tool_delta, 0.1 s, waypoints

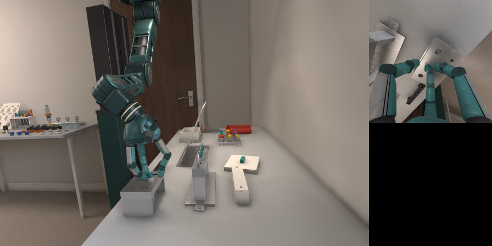R -118 226 528, 4 100 0, -99 3 12, 26, tips 0 -35 152, 12 7 152, -13 7 153. Base. Camera 317, -1 18 98, 100 7 0

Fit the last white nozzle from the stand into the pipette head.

R501500508500501500499t500500500i500500499m500500500 B500500500
